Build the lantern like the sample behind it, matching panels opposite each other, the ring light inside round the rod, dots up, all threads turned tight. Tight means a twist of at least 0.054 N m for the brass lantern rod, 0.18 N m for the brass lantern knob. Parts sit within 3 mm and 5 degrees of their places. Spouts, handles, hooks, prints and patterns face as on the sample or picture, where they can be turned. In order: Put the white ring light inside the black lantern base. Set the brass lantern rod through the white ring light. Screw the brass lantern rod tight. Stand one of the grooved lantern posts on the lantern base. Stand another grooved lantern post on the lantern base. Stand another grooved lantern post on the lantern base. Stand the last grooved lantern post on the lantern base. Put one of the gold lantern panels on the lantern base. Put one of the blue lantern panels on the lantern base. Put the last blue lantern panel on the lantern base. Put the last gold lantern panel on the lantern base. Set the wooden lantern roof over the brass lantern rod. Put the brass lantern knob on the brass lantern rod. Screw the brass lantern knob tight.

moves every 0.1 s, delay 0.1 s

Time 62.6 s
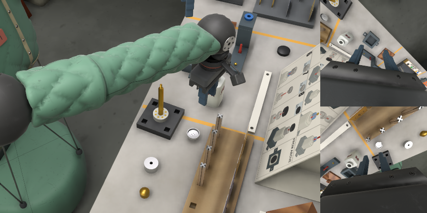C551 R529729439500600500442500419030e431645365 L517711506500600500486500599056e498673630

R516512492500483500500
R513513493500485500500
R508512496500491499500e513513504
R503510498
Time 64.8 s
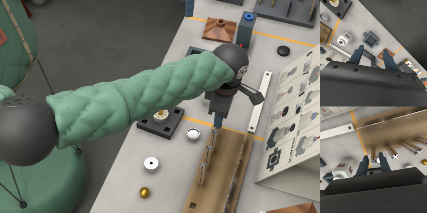C551 R538747435500600500467500406030e438657364 L517711507500600500486500599056e498673630

hold
R499498500
hold
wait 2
R499493499
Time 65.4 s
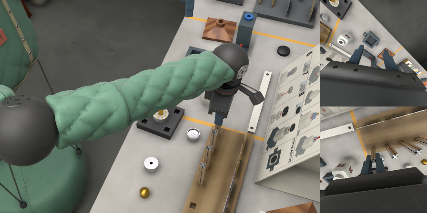C551 R538747435500600500467500406013e438656364 L517711507500600500486500599056e498673630

R498486500
R497478501
R494474504
R486474514500501500500e499489507
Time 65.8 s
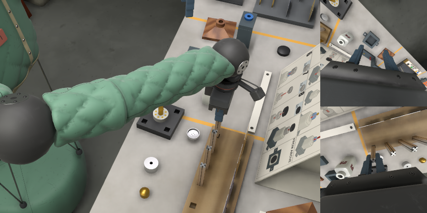C551 R537740436500600500467500406013e436653364 L517711506500600500486500599056e498673630

R477476525500502500500e498484510
R471479532500502500500
R468483533500502500500
R464485532500502500500
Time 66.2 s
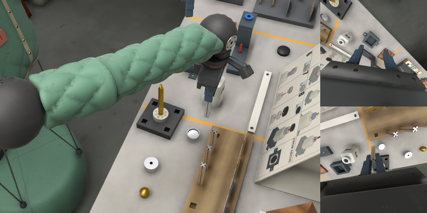C551 R529732446500600500465500406013e434646367 L517711507500600500486500599056e498673630

R462485529501503500500
R458485524501503501500e492487503
R456486518500502501500e489486501
R458494512500502500500e489492497
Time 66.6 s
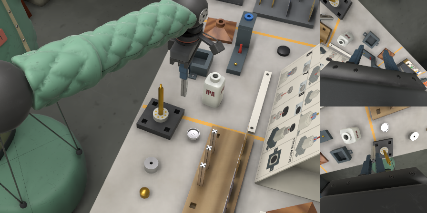C551 R510725460500600500461500408013e427636368 L517711506500600500486500599056e498673630

R463504507501502500500e493498495
R473518503
R483529502500501501500
R491531501
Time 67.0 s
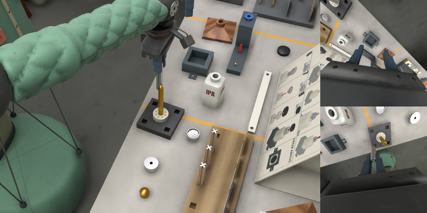C551 R496730463500600500459500409013e425637366 L517711507500600500486500599056e498673630

R496524500
R497518500
R497511500
R498504500
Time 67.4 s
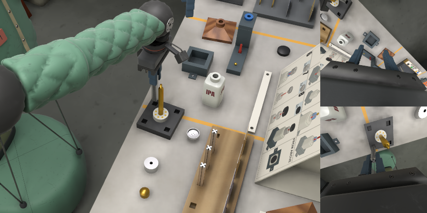C551 R495740463500600500458500409013e428640366 L517711507500600500486500599056e498673630

hold
hold
R499499499
hold
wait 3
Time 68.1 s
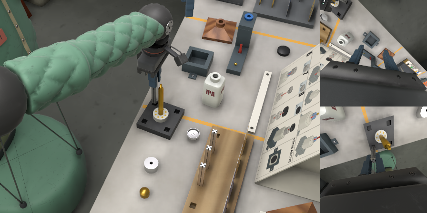C551 R495741463500600500458500409013e428640366 L517711507500600500486500599056e498673630

hold
R499499500
R499501500
R499503499
R499504499
R499504499
R499504500
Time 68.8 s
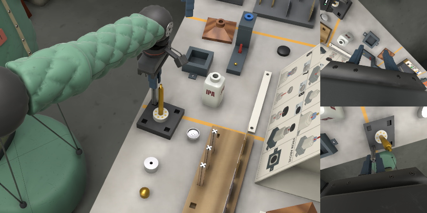C551 R495743463500600500458500409013e429641366 L517711507500600500486500599056e498673630

R499504500
R499504499
R498504499e505504502
R498504499
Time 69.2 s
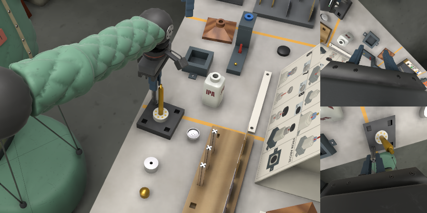C551 R495745463500600500458500409013e430642366 L517711507500600500486500599056e498673630

R499502500
hold
hold
hold
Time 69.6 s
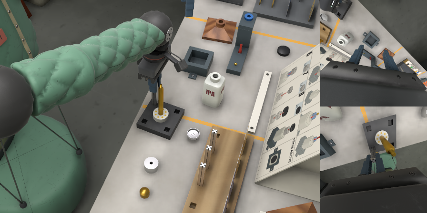C551 R495747463500600500458500409013e430642367 L517711507500600500486500599056e498673630

R499499499500500499517
hold
hold
hold
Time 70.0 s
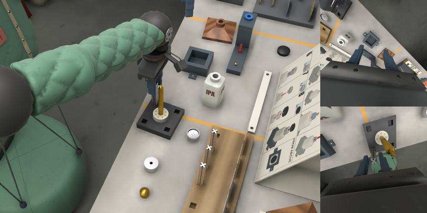C551 R495747463500600500458500409030e430641367 L517711507500600500486500599056e498673630

hold
hold
R498493500
R498485500
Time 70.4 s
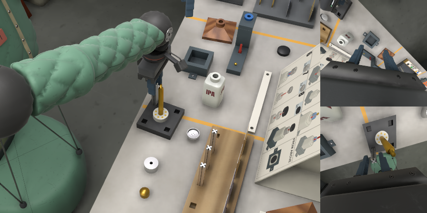C551 R495746463500600500458500409030e430641367 L517711506500600500486500599056e498673630

R499473499
R499464498
R501457494
R502455489e485491495
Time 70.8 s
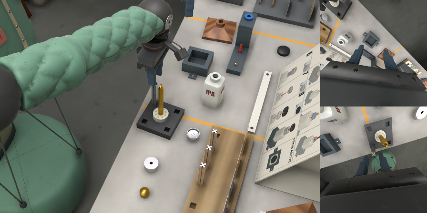C551 R495732462501600500458500409030e424637365 L517711507500600500486500599056e498673630

R505465480500499500500e487497491
R509480474e492506488
R515497467500498500500e497514486
R520508461500498501500e500519485
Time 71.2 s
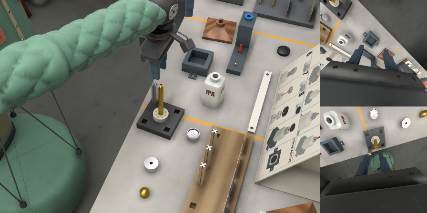C551 R499722453501600500460500409030e419635361 L517711507500600500486500599056e498673630

R525513463500498500500e506520489
R531514466500498500500e511521493
R535512470500498500500e516520498
R536513472500498499500e519520500
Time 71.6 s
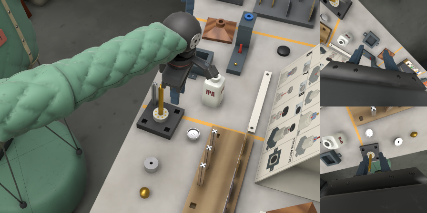C551 R514729436499600501463500407030e420645356 L517711506500600500486500599056e498674630

R538514474500498499500e521521502
R537516475499498500500e523522505
R531517479499498500500e522520506
R524517484500498499500e519518505
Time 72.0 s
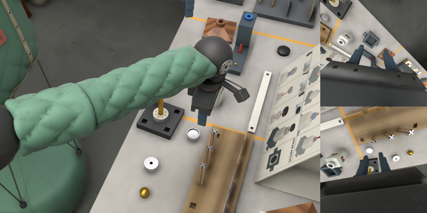C551 R530736425499600500466500406030e427652356 L517711506500600500486500599056e498674630

R513518491
R503519497
R499517499
R499513500
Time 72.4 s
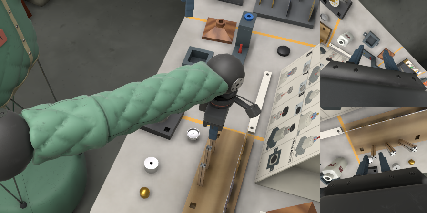C551 R533744423500600500467500406030e430656356 L517711506500600500486500599056e498673630

R499506500
hold
R498499499
hold
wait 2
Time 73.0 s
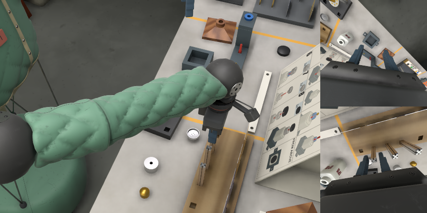C551 R533747423500600500467500406030e430657356 L517711507500600500486500599056e498674630

R499499499500500500470
R499499499500501500500
hold
R498498499
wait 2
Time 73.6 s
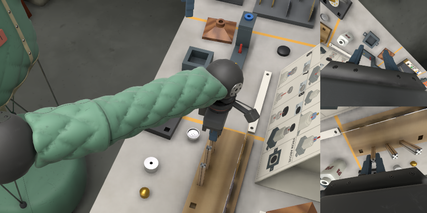C551 R533747423500600500466500406013e430657356 L517711507500600500486500599056e498674630

hold
hold
R499493499
R499485499
R497473500
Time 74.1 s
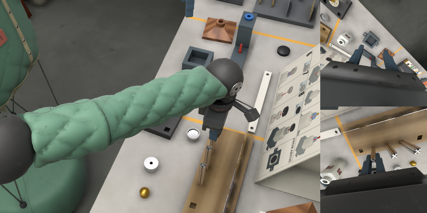C551 R533744423500600500466500406013e430656356 L517711506500600500486500599056e498674630

R494464501
R485462504e492485502
R473468507500501500500
R462480510500502500500
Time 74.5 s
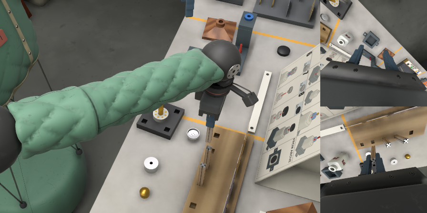C551 R527730425500600500465500406013e423649355 L517711507500600500486500599056e498673630

R455493512500502500500
R452502513500503500500e483496490
R453507514e486497493
R453510516500502501500e489499493
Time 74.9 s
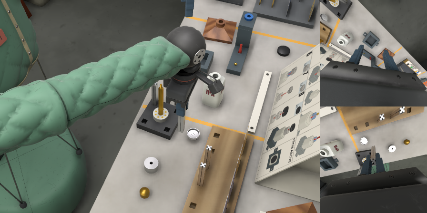C551 R510729430501600500462500407013e415646351 L517711506500600500486500599056e498673630

R455510519500503501500e493499496
R461509524e499497501
R469508528501502500500e506497506
R479511527
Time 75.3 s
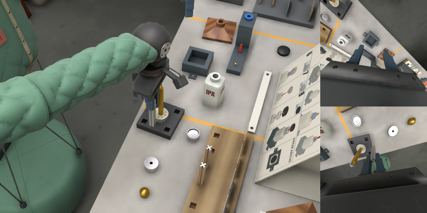C551 R491734441501600500459500409013e410643350 L517711506500600500486500599056e498674630

R486515524
R494514514
R497510505
R498505500
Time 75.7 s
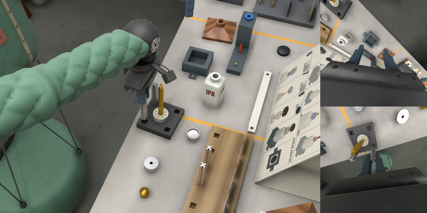C551 R488740447500600500459500409013e414643353 L517712507500600500486500599056e498674630

hold
hold
hold
hold
hold
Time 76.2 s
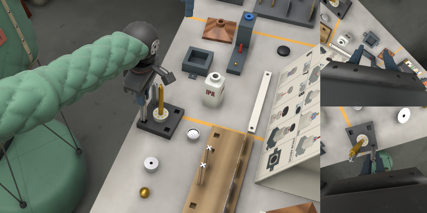C551 R487741447500600500459500409013e415643352 L517711507500600500486500599056e498673630

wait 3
R499499499
R500501499
R500503499
R500504499
R499504499
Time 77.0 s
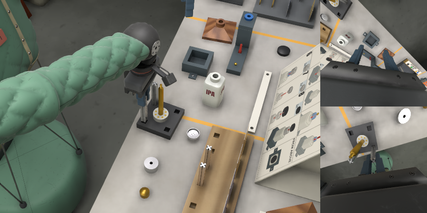C551 R488742447500600500459500409013e415644352 L517711506500600500486500599056e498673630

R499504499
R499505500
R499505499
R499504499
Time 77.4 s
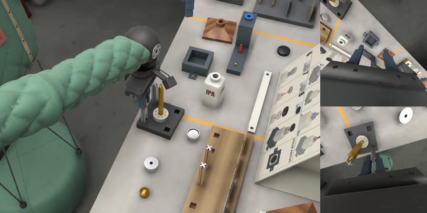C551 R488745447500600501458500409013e416645352 L517711507500600500486500599056e498673630

R499503499
R499502499
hold
hold
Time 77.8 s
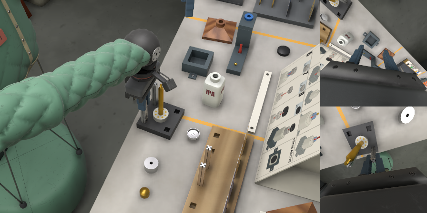C551 R488747447500600501458501409013e417646352 L517711507500600500486500599056e498673630

hold
R499499500499500500517
hold
R499499499
hold
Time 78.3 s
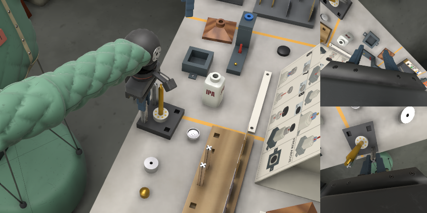C551 R488747447500600500458500409030e417646353 L517711506500600500486500599056e498673630

hold
hold
hold
hold
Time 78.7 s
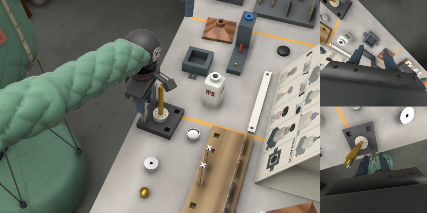C551 R488747447500600500458500409030e417646353 L517711506500600500486500599056e498673630

hold
hold
hold
hold
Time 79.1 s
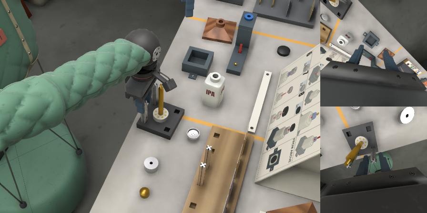C551 R488747447500600500458500409030e417646353 L517711506500600500486500599056e498673630

hold
R499493500e502499502
R499486500e499496502
R499474499e494493501
R499463498e490491499
